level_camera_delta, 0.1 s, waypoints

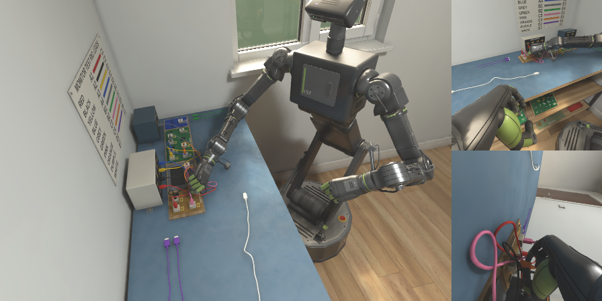R -231 852 771, -83 50 -23, 20 -12 -97, 4, tips 15 33 107, 18 59 110, 7 45 63, -10 44 56, -22 42 50. L 313 762 649, -7 86 50, 99 0 13, 15, tips 17 -26 107, 17 -68 108, 7 -44 74, -10 -40 66, -21 -39 60. Base. Camera 898, -6 65 76, 100 9 0

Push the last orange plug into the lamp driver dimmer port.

R499501500501500499496t506525484i506476482m500500500r500500500l500499501 L500500500500500500501t500500500i500500500m500500499r500500500l500500500 B500500500
